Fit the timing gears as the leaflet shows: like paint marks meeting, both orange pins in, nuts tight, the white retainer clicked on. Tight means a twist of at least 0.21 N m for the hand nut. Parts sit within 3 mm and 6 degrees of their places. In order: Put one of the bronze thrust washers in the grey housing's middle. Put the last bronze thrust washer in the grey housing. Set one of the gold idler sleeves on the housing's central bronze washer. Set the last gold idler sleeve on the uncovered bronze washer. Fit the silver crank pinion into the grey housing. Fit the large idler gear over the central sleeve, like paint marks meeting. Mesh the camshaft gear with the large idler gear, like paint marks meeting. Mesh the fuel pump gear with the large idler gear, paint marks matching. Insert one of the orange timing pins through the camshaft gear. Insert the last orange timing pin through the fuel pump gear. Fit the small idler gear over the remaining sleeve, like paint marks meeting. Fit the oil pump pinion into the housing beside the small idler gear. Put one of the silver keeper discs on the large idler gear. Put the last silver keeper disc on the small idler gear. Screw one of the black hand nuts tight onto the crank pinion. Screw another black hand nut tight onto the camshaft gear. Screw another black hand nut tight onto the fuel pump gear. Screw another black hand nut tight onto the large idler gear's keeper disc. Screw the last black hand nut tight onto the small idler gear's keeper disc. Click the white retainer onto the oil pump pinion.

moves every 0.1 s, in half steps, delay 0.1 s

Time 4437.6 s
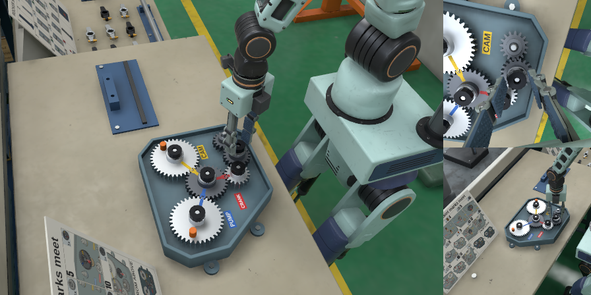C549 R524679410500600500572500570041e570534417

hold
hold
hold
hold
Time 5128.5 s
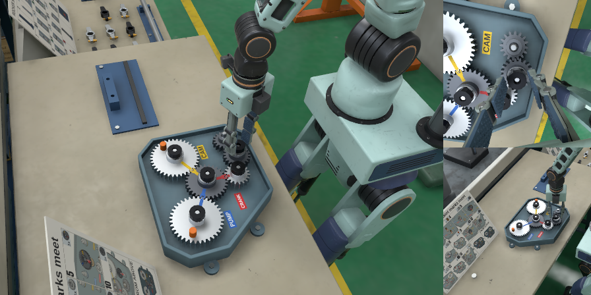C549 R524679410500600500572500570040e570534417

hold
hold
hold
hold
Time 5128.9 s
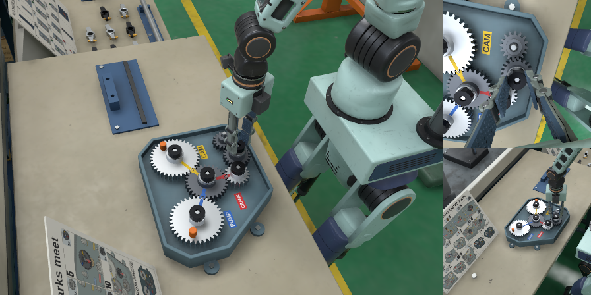C549 R524679410500600500572500570032e570534417

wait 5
R500500500500500500515
R500500500500500500509
hold
hold
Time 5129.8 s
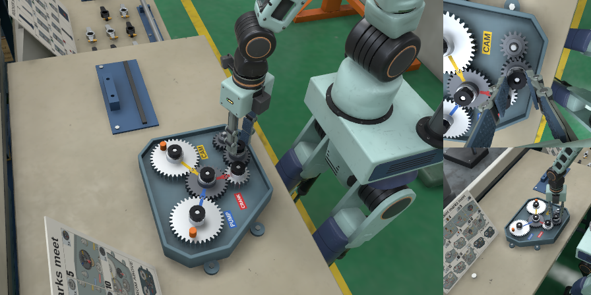C549 R524679410500600500572500570037e570534417

hold
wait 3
R500500500500500500478
hold
hold
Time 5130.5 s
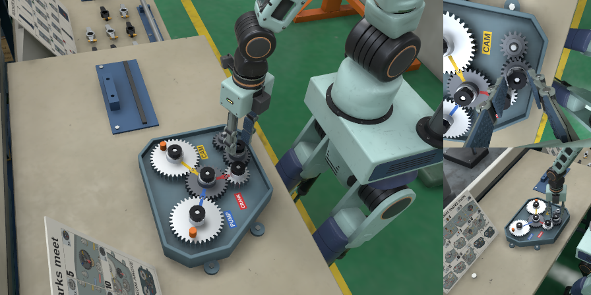C549 R524679410500600500572500570035e570534417

hold
hold
hold
hold
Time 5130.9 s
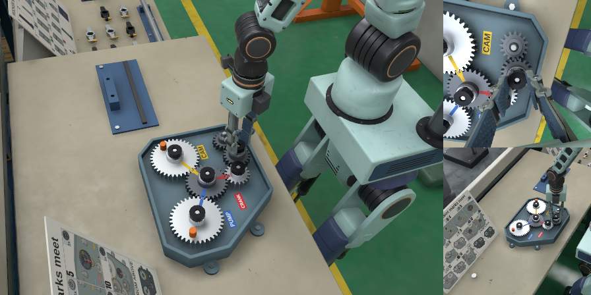C549 R524679410500600500572500570031e570534417

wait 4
R500500500500500500514
R500500500500500500509
hold
hold
hold
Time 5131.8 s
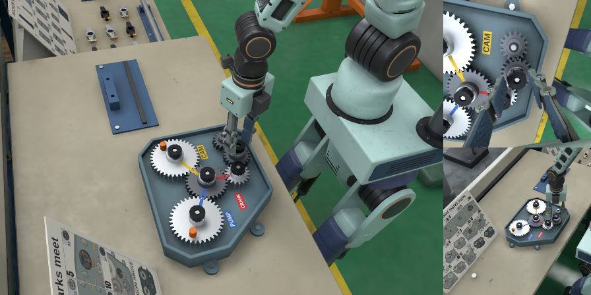C549 R524679410500600500572500570041e570534417

hold
hold
hold
R500500500500500500478
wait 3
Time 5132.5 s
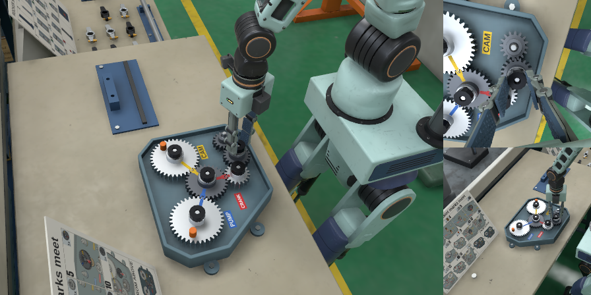C549 R524679410500600500572500570032e570534417

hold
hold
hold
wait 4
R500500500500500500515
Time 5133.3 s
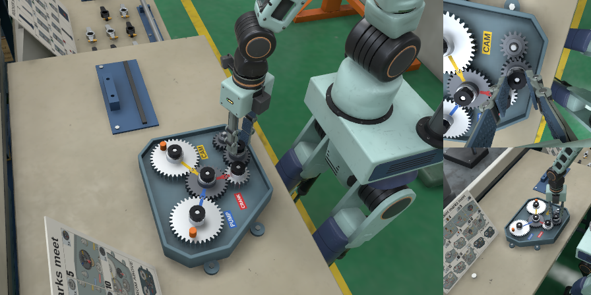C549 R524679410500600500572500570031e570534417

R500500500500500500509
hold
hold
hold
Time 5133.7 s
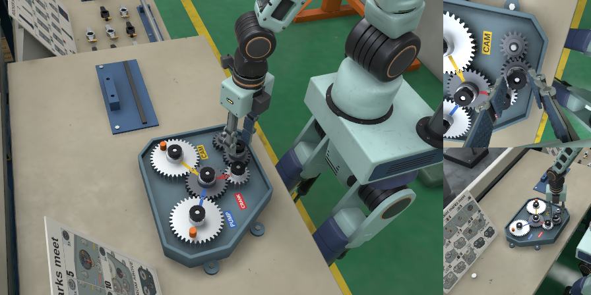C549 R524679410500600500572500570041e570534417

hold
hold
hold
R500500500500500500478
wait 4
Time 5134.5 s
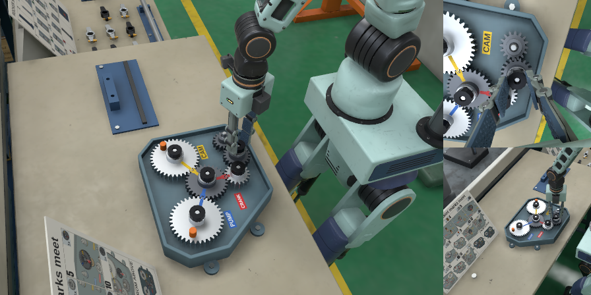C549 R524679410500600500572500570032e570534417

hold
hold
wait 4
R500500500500500500514
R500500500500500500509
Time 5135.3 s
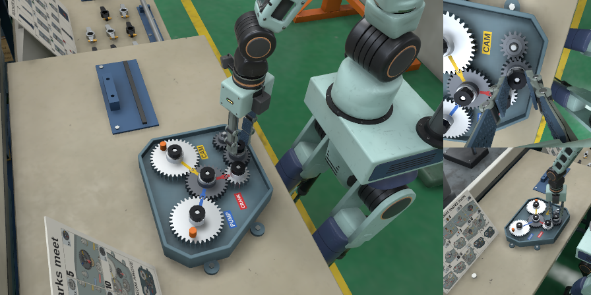C549 R524679410500600500572500570031e570534417

hold
hold
hold
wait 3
R500500500500500500478
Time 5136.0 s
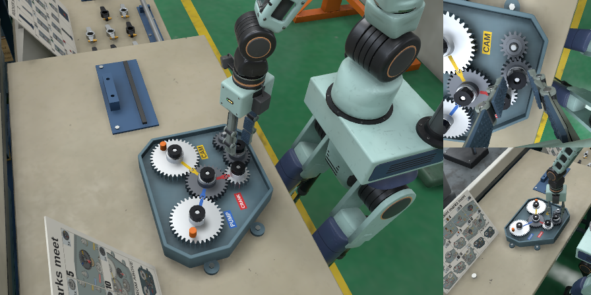C549 R524679410500600500572500570040e570534417

hold
hold
hold
hold
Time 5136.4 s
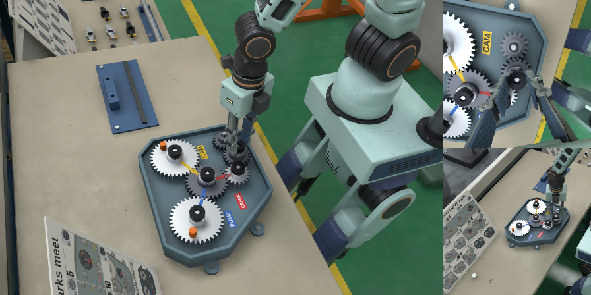C549 R524679410500600500572500570032e570534417

hold
hold
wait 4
R500500500500500500514
R500500500500500500509
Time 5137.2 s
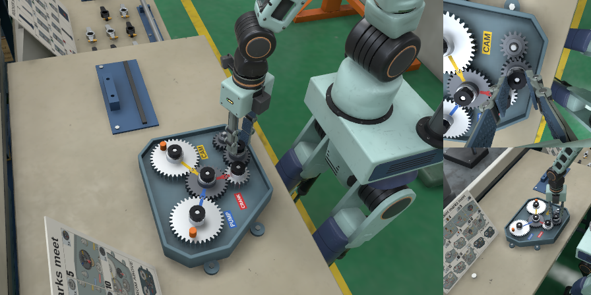C549 R524679410500600500572500570031e570534417

hold
hold
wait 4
R500500500500500500478
hold
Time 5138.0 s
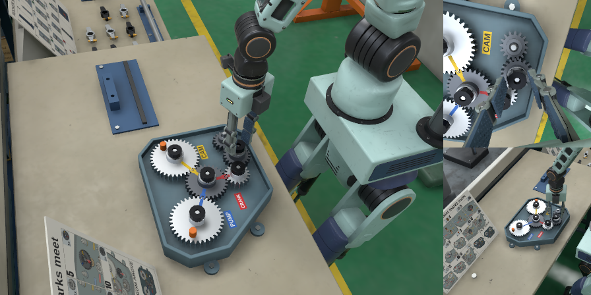C549 R524679410500600500572500570040e570534417

hold
hold
hold
hold
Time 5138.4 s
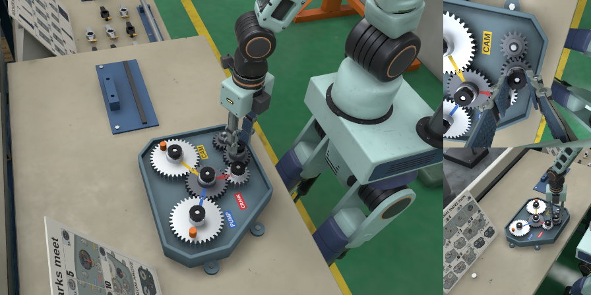C549 R524679410500600500572500570032e570534417

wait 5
R500500500500500500515
R500500500500500500509
hold
hold
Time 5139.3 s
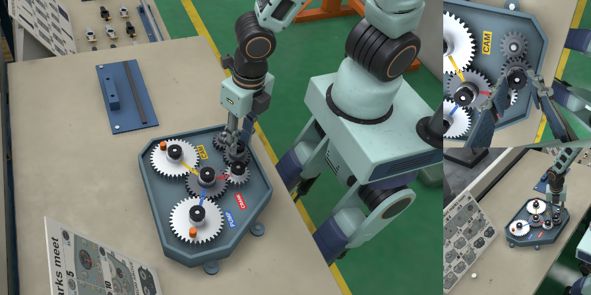C549 R524679410500600500572500570040e570534417

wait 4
R500500500500500500478
hold
hold
hold
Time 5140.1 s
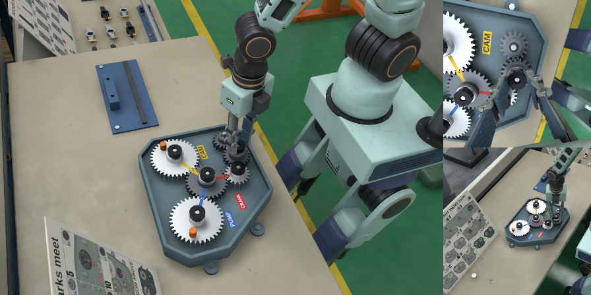C549 R524679410500600500572500570032e570534417

hold
hold
hold
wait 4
R500500500500500500514
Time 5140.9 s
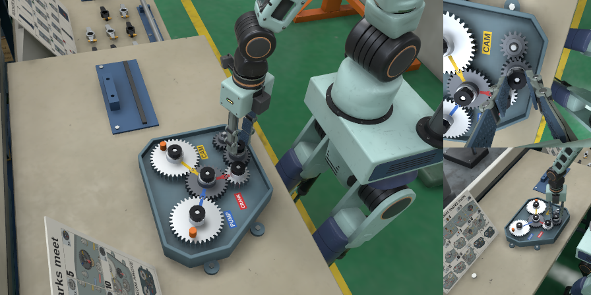C549 R524679410500600500572500570031e570534417

R500500500500500500509
hold
hold
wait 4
R500500500500500500478
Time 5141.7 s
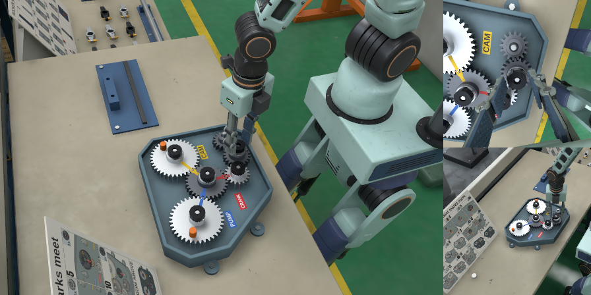C549 R524679410500600500572500570040e570534417

hold
hold
hold
hold
